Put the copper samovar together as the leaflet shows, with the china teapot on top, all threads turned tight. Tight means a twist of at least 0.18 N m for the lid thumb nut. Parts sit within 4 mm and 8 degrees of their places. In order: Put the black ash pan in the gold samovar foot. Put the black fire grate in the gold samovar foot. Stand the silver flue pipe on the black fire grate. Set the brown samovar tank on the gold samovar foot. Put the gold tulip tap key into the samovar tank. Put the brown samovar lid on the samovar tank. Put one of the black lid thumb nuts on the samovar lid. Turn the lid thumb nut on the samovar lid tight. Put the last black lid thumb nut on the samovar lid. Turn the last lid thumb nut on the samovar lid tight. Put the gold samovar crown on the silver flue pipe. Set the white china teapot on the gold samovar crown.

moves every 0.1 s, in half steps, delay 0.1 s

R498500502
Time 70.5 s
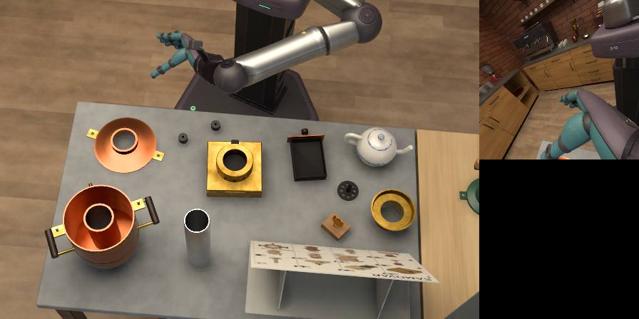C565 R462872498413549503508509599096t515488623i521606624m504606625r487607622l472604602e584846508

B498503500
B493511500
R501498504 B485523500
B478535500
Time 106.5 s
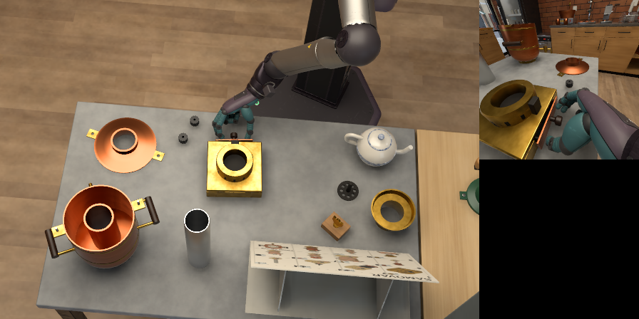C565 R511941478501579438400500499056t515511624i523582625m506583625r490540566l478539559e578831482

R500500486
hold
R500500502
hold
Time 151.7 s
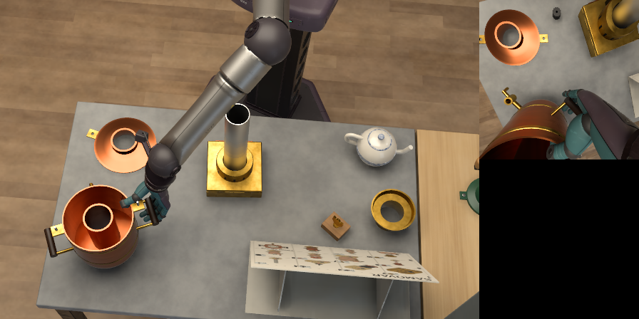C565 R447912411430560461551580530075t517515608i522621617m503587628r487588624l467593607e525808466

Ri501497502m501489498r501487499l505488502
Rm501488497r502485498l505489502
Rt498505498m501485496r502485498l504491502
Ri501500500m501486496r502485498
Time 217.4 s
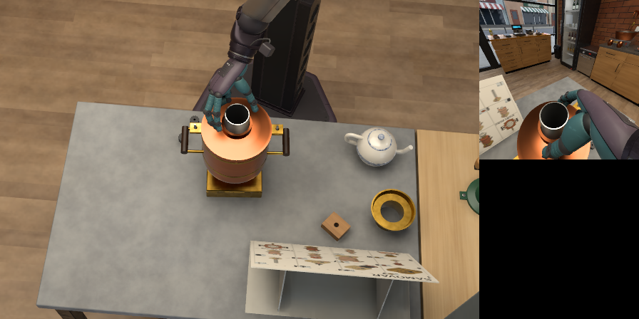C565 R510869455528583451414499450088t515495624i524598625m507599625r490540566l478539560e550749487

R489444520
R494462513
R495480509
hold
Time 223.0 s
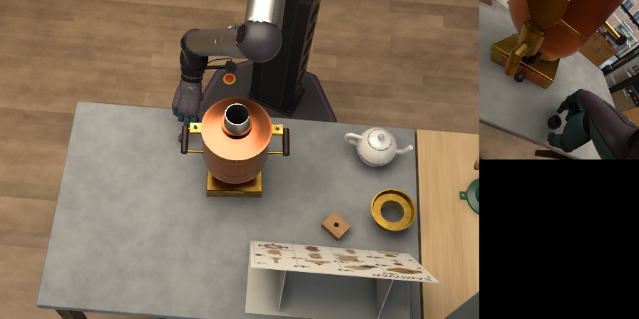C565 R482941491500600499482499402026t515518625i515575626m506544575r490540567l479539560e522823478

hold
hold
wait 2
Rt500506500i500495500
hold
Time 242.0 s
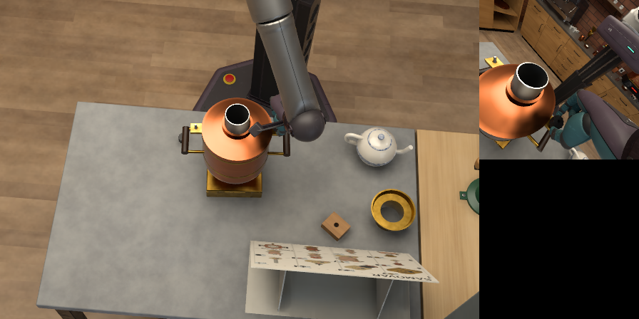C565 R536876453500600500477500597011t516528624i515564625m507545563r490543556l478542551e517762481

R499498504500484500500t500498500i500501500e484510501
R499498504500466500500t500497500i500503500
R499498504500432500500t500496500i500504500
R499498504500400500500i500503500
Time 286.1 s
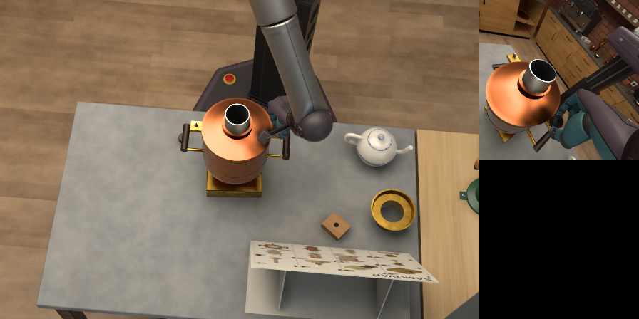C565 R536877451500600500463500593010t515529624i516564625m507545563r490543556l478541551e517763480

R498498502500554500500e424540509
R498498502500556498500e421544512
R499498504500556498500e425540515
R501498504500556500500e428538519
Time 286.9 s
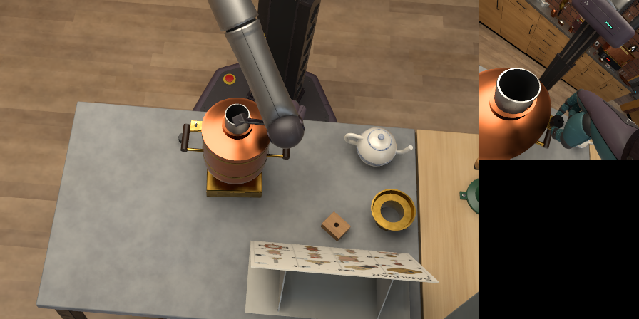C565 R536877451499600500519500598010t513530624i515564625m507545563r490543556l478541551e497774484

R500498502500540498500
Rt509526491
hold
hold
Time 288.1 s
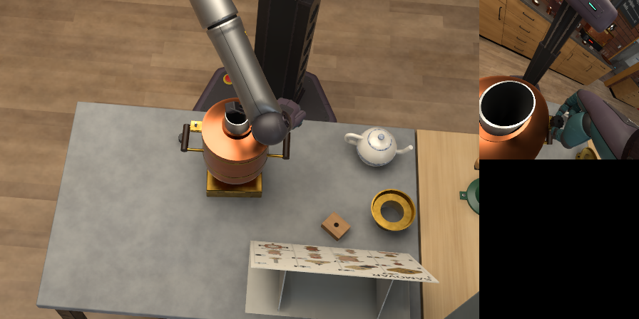C565 R536877451500600500542500591010t513529624i516564625m507545563r490543556l478541551e489778487

Rt500497500i499503500
Rt500495500i499505500
Rt502494500i499506500m500499505r500499502l500499501
Rt502496500m500499506r500498506l500498505
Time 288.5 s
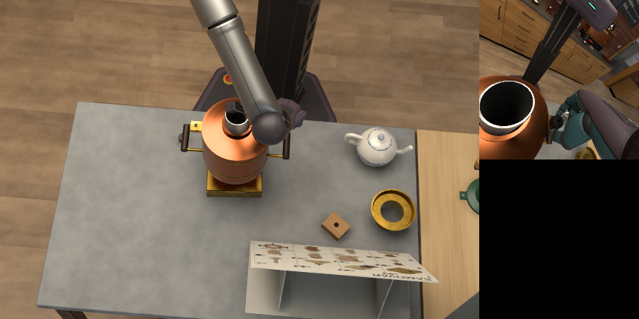C565 R536877451500600500543500591016t512525624i515568625m507545563r490543556l478541551e489777487

Ri500501500m499500506r500499505l500499504
Rt501500500m499500506r500499503l500499503
Ri500499500m500499505r500500502l501500502
hold
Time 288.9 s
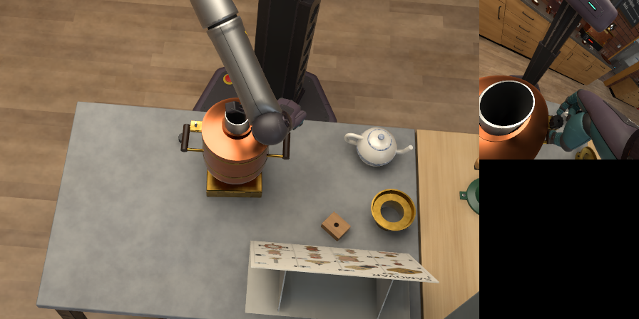C565 R536877451500600500543500590020t514522624i515571626m506544571r490541562l478540556e489777487

Rm500500502r500500502
Rr500500502l500500502
hold
Rr500500502l500500502
R498496502t501496500i500504500
R498482502r500499501
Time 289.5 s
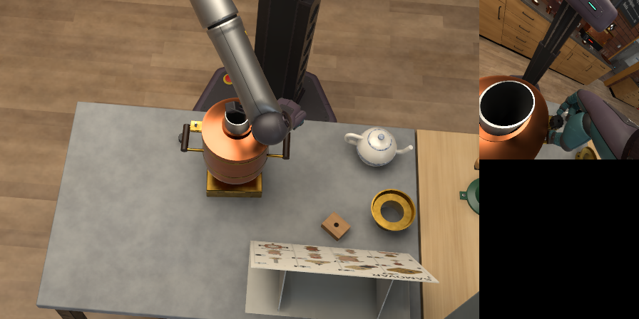C565 R536877451500600500543500590020t514522624i515571626m506543574r490541565l479540559e489777487

R499462504i500504500
R501444504
R501434506500498500500l500499500
R502440514500492500500
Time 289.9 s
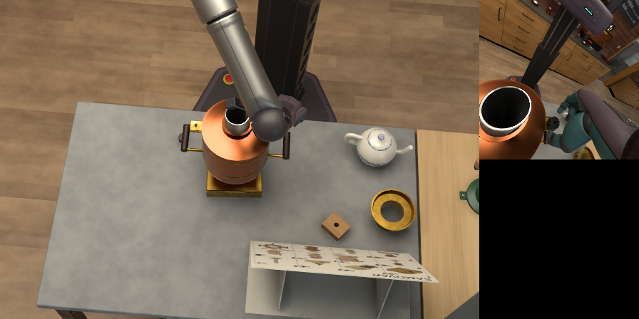C565 R536872451500600500543500591026t515519624i515575626m506544574r490540566l479540559e488775488

R506452523500484500500
R511466541500474500500
R516476556500464500500
R520484568500454500500
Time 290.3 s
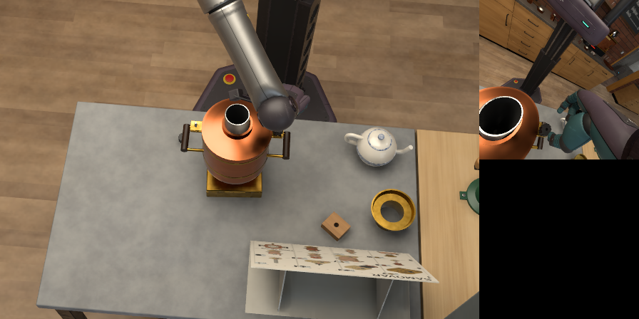C565 R537865455500600500535500594026t515518624i515575626m506544574r490540566l478539559e488769490

R521490573500450500500
R521494575500446500500
R519498576502446500500
R515500575502446500500
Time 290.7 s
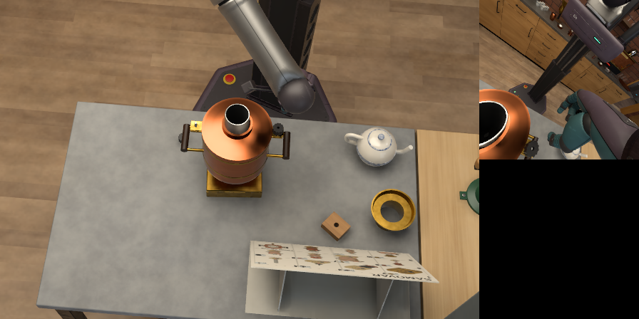C565 R540863465500600499509501600026t515518624i515575626m506544574r490540566l478539559e490765491

R509502572502446500500
R498504567500446500500
R489506563500446500500
R478510557500448500500e499494504
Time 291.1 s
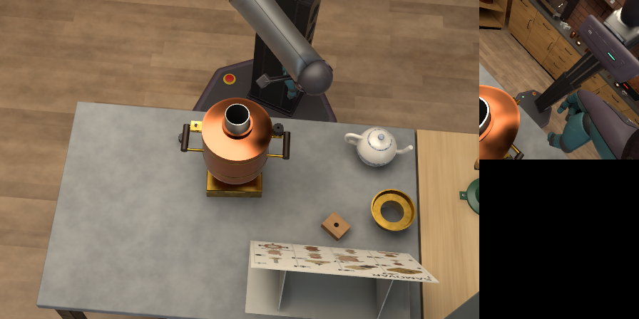C565 R541864475500600500481500598026t515518624i515575626m506544574r490540566l478539559e492762491

R467512553500448500500
R453516547500448500500
R443518543500446500500
R434520538500446500500
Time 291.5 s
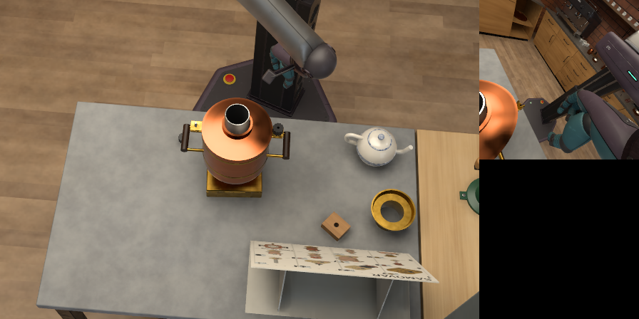C565 R536866483500600500455500589026t515518624i515575626m506544574r490540566l478539559e491760492

R429522537500446500500
R427522535500446500500
R427522535500446500500
R427522535500446500500
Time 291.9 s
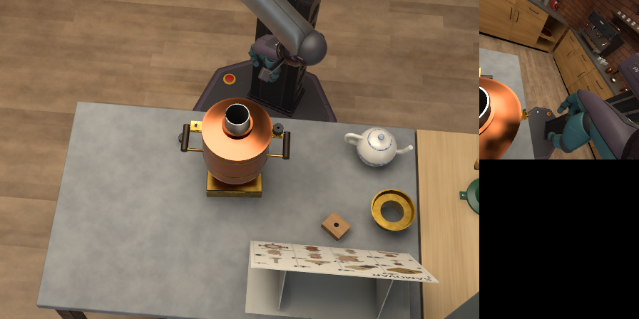C565 R526869488501600500431500573026t515518624i515575626m506544574r490540566l478539559e489758495

R429522535500446500500
R427522535498446500500
R429522535498446500500
R427522535500446500500e473490531
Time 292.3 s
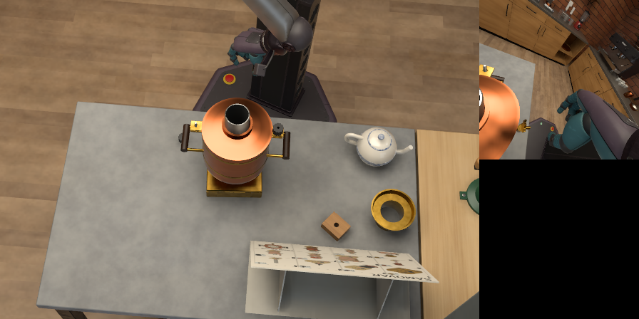C565 R515873493501600500414501550026t515518624i515575626m506544574r490540566l478539559e485756499

R429522535500446500500e473492531
R427522535500448502500e469492534
R427522535498448502500
R429522535498446500500
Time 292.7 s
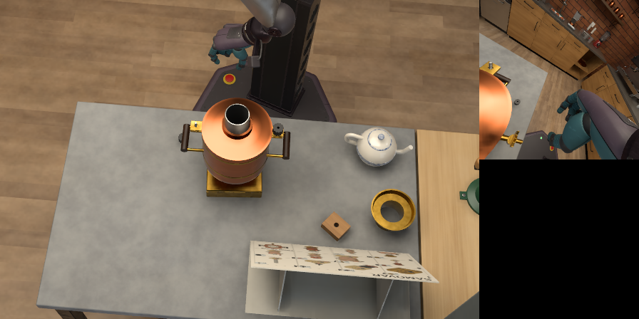C565 R503877497501600501403501524026t515518624i515575626m506544574r490540566l478539559e481754504

R429522535500446500500
R433524532500446500500
R435526526500446500500
R442530518500446500500
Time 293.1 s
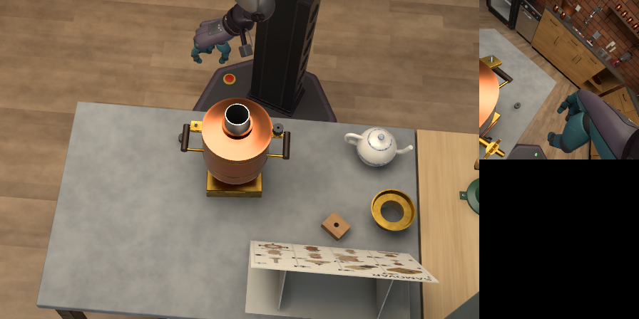C565 R492880502501600501400501496026t515518624i515575626m506544574r490540566l478539559e477753510

R449536509498446500500
R457542499498446500500e462530527
R463546488498446500500e463536521
R470550477500446500500e468542516
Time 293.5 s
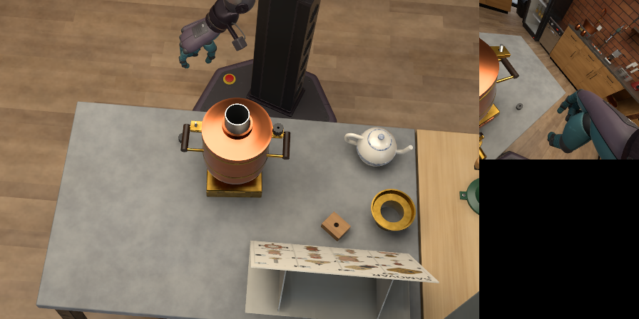C565 R484886503501600501405501468026t515518624i515575626m506544574r490540566l478539559e472755515

R474556468500448500500e472544505
R479558463498448500500
R483562458498446500500
R484562456498446500500
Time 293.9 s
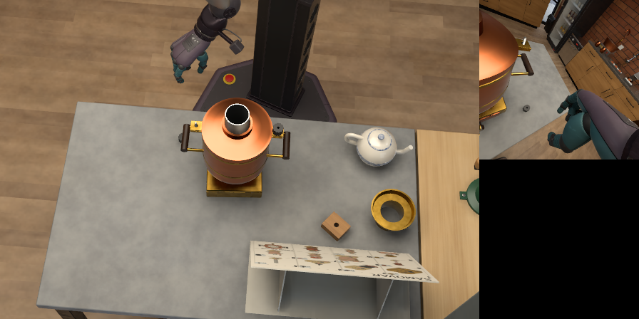C565 R480895497501600501418501443026t515518624i515575626m506544574r490540566l478539559e467761516

R484562456498446500500
R486562456498446500500
R486562456500446500500
R486562456500446500500
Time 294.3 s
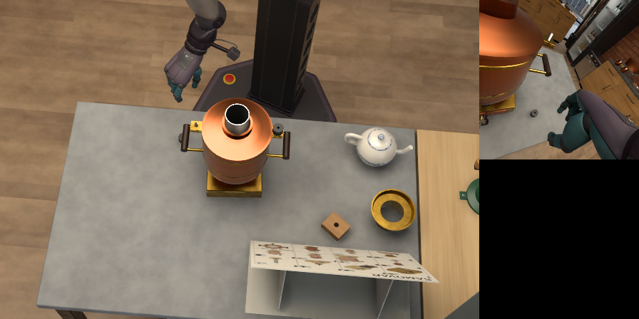C565 R478904490501600500437501422026t515518624i515575626m506544574r490540566l478539559e464769515

R484562454500446500500
R486566454498448500500
R484568456498448500500
R487570462498454500500
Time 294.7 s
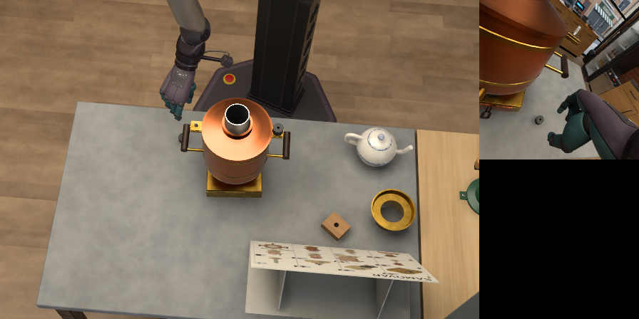C565 R476914483501600501461501408026t515518624i515575626m506544574r490540566l478539559e462776515

R489570470498460500500
R493566481500474500500
R496558490
R499538496
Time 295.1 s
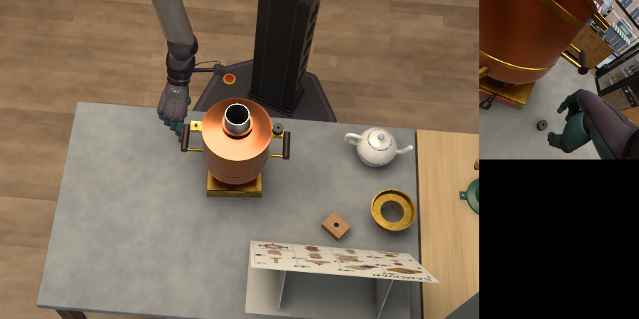C565 R474925478500600501480501402026t515518624i515575626m506544574r490540566l478539559e460786516

hold
R502508500
hold
hold
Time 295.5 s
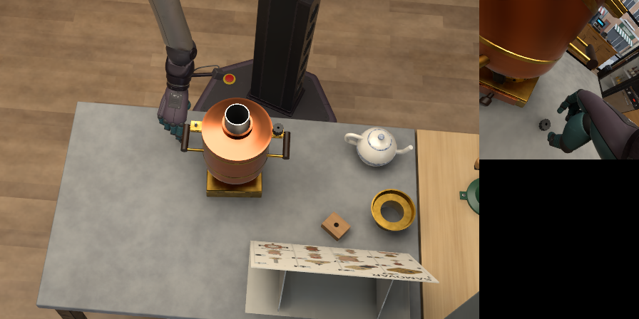C565 R474929478501600501482501402026t515518624i515575626m506544574r490540566l478539559e459791516

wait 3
R502498502
hold
hold
R502516500498500500500e497520505
R504532499
R504548499
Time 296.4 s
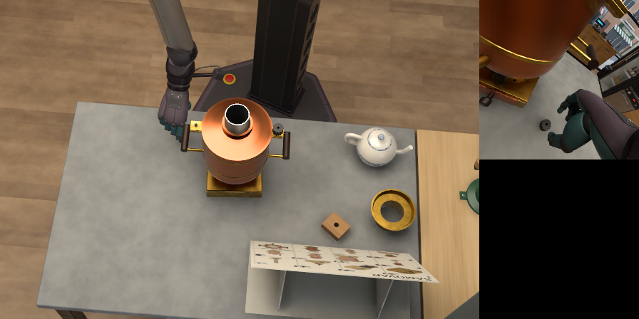C565 R474929478500600501482501402026t515518624i515575626m506544574r490540566l478539559e459792516

R504550499
R502548500498498502500
R502544500
R502538502
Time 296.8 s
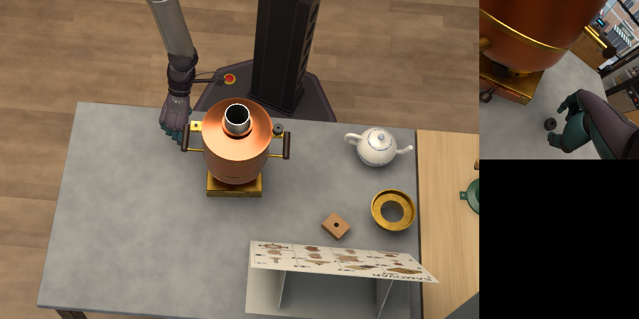C565 R475936477500600500482500402026t515518624i515575626m506544574r490540566l478539559e459799516

R500530500
R502520502
hold
hold
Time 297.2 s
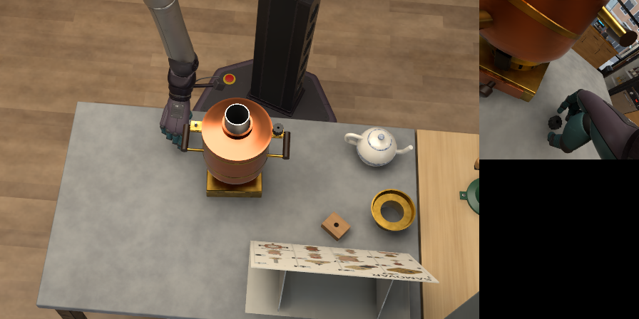C565 R475942477500600500482499402026t515518624i515575626m506544574r490540566l478539559e460805516

hold
hold
Rt500505500i500495500
hold
Rt500505500i500494500
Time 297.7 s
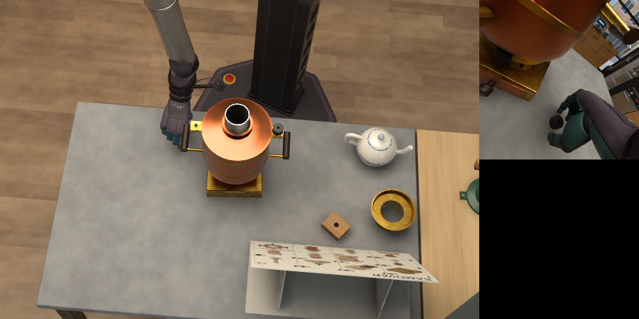C565 R475942477500600500482499402023t515520624i515573626m506544574r490540566l478539559e460805516

Rt500504500i500494500
Rt500504500i500494500
Rt500504500i500494500
Rt500504500i500494500
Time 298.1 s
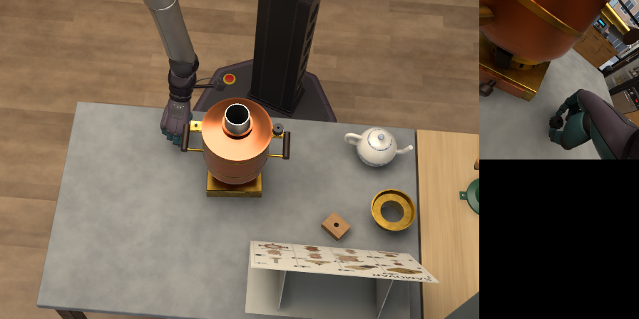C565 R475942477500600500482499402014t515526624i515566626m506544574r490540566l478539559e460805516

Rt500504500i500496500
Rt500503499i500495498
Rt500509497i501489496m500500498r500500498l501501498
Rt501515495i502484494m500500497r500500497
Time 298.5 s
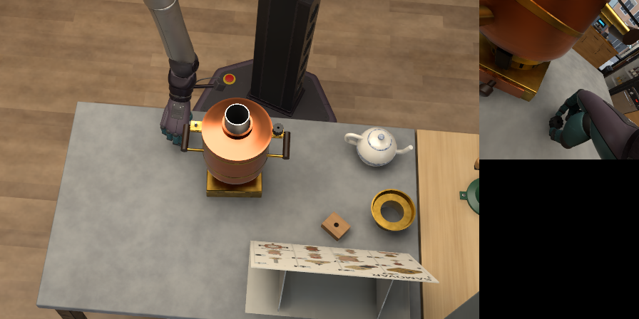C565 R475942477500600500482499402012t515527625i515564626m506544574r490540566l478539559e460805516

Rt501517495m500500497l501501497
Ri502486496m500500497r500500497
Rm500500497r500500497l500500498
Rm500500497l500500498
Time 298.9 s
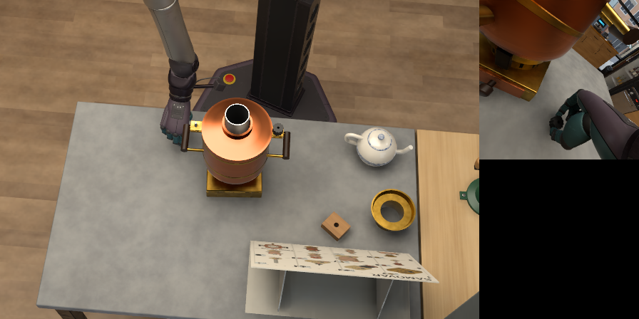C565 R475942477500600500482499402011t515528624i515563625m506544570r490540562l479540556e460805516

Rt502515496m500500497r500500497l500500498
hold
Rm500500497r500501497l500501498
hold
R500486502m500500497l500501498
R500462502500502500500m500500497r499501499l500501498
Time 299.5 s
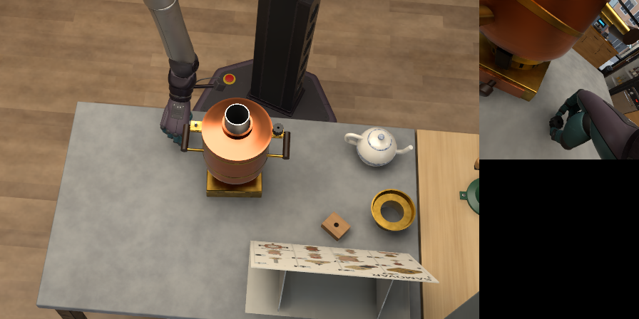C565 R475942477500600500482499402011t515528624i515563625m506544566r491541558l479541553e460805516

R503432506500504500500
R508406513500510500500
R512386520500514500500m500501500r500501499e500394502
R517372527500520500500e505380505
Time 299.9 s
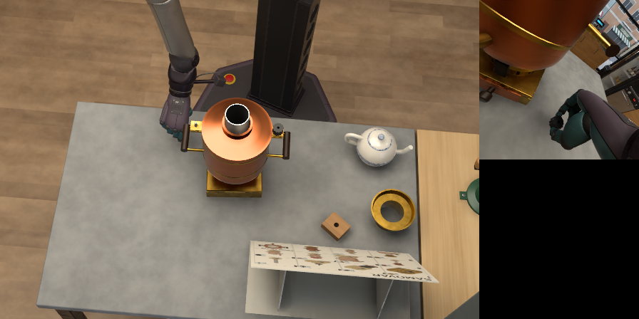C565 R475935478499600499481499402011t515528624i515563625m507544563r490542557l478542551e460798515

R520362533500524500500
R523356537502526500500
R525354536502528500500
R526352534502530500500
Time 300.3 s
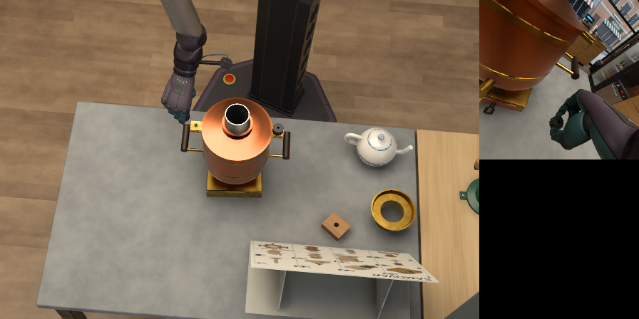C565 R477915482499600499470499405011t515528624i515563625m507545563r490542556l478542551e461779516

R529352525500530500500
R532356509500532500500
R538364485500532500500
R544374460502532500500
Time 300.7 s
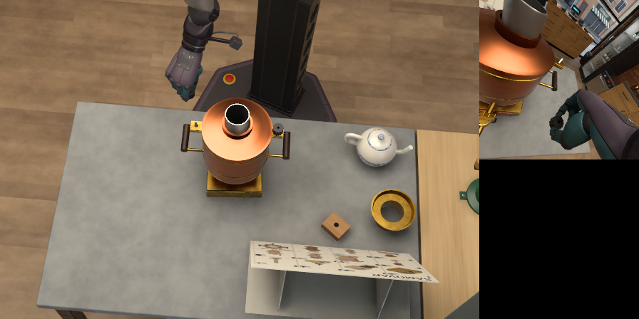C565 R481892486499600500455499411011t515528624i515563625m507545563r490542556l478542551e469756518

R545384435502530500500
R546394413502532500500e645392472
R539408400500530500500
R527426398500530500500
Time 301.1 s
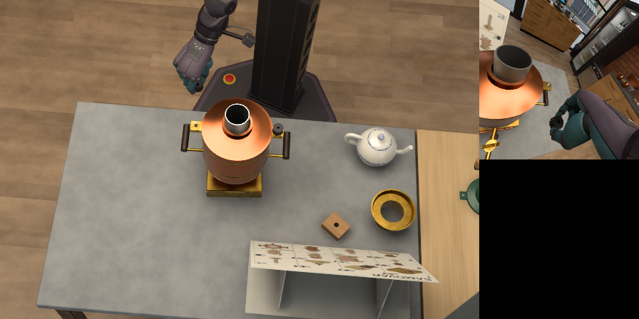C565 R487874478499600501441500419011t515528624i515563625m507545563r490542556l478542551e488737515

R507448401500526498500
R486472409500524498500
R474494423500520498500
R473512442500514500500
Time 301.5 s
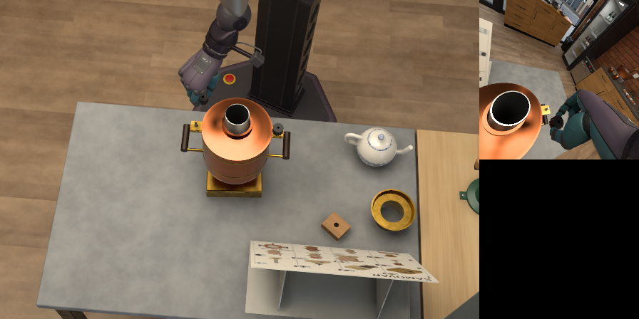C565 R490865463500600501430500429011t515528624i515563625m507545563r490542556l478542551e505729510

R479526463498510500500
R487536482
R493534493
Rt503515496r500501500
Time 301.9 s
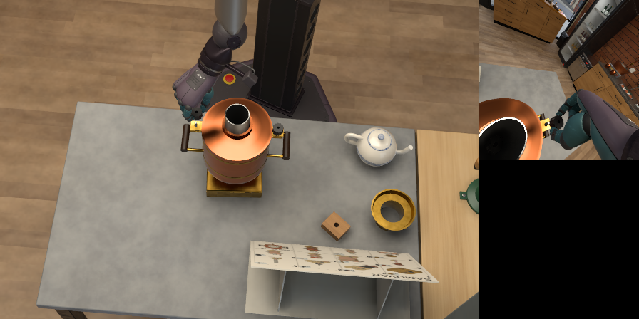C565 R486868455500600501425500434011t515528624i515563625m507545563r490542556l478542551e506733505

hold
hold
hold
hold
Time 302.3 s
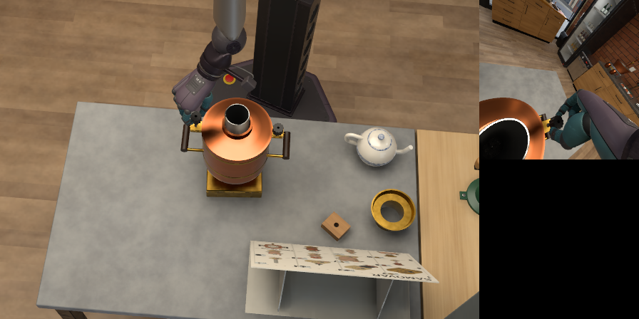C565 R486871454500600500425500434011t516528624i515563625m507545563r490543556l478542551e505736503

hold
R499500504
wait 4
R500500502
R500504500
R500506500
R500508500
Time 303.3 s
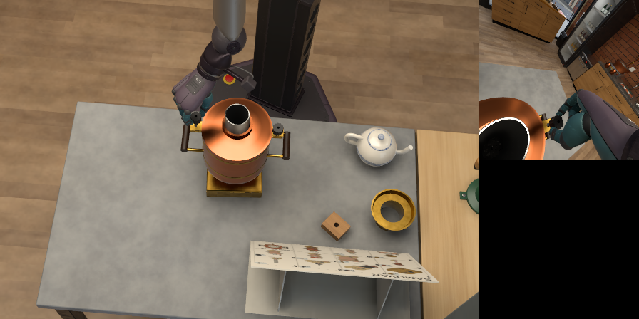C565 R486871454500600500425500434011t516528624i515563625m507545563r490543556l478542551e504736503

R500508502
R500506502
R501506504
R501506504
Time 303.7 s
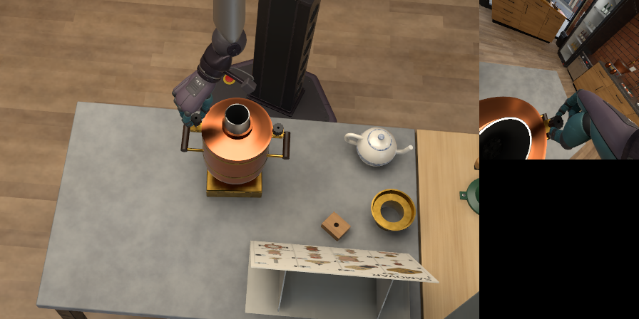C565 R486873454500600500425500434011t516528624i515563625m507545563r490543556l478542551e504737502

R499510504
R498512502
R498514502
R500498502
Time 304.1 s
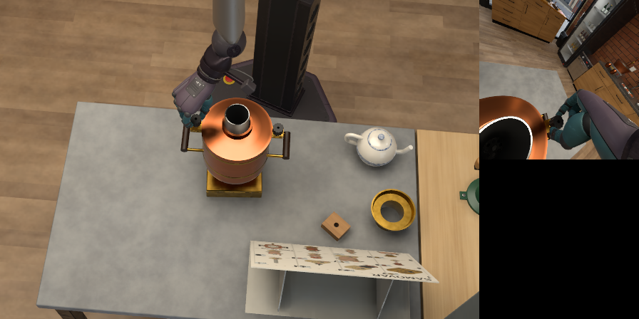C565 R486874454500600500425500434011t516528624i515563625m507545563r490543556l478542551e503739501

hold
hold
hold
hold
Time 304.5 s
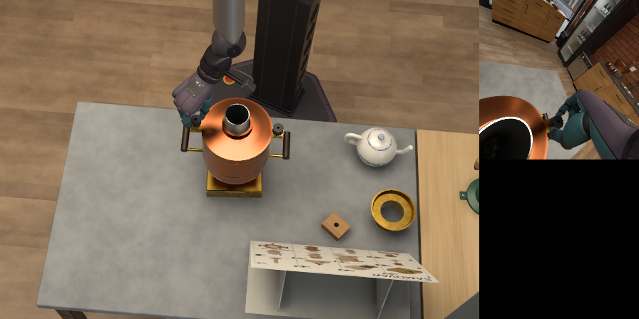C565 R486874454500600500425500434011t516528624i515563625m507545563r490543556l478542551e503738501

hold
hold
R501500504
hold
R500502502t501514496i503485495
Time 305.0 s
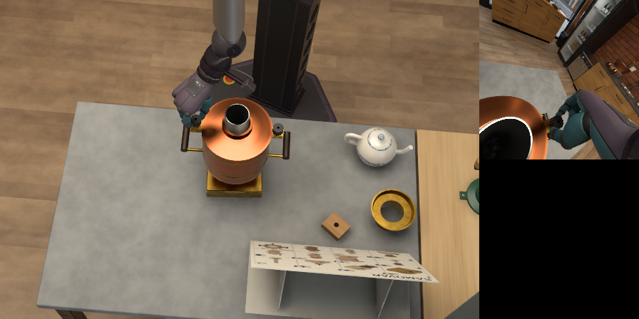C565 R486874454500600500425500434011t516528624i515563625m507545563r490543556l478542551e503738501

hold
R500502500
R500502502
R500502502
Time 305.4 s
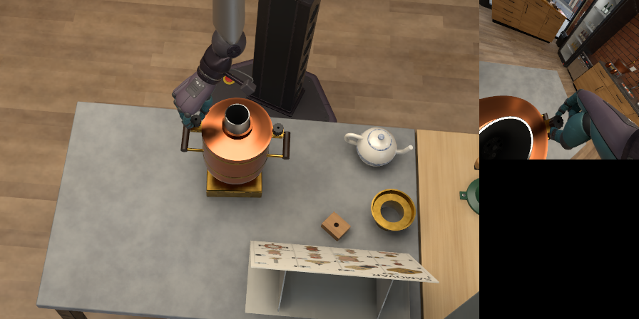C565 R486874454500600500425500434011t515528624i516563625m507545563r490543556l478542551e503738501

R500502502
hold
hold
R500500502
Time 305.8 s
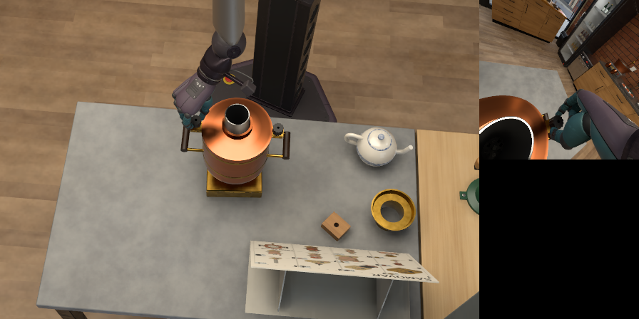C565 R486875454500600500425500434011t515528624i516563625m507545563r490543556l478542551e503739501

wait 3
R501502504
R501504504t503514496
hold
R500506502
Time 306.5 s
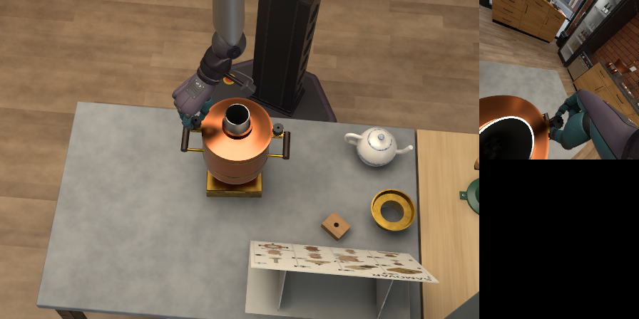C565 R486875454500600500425500434011t515528624i516563625m507545563r490543556l478542551e503739500

hold
R500504502
hold
hold
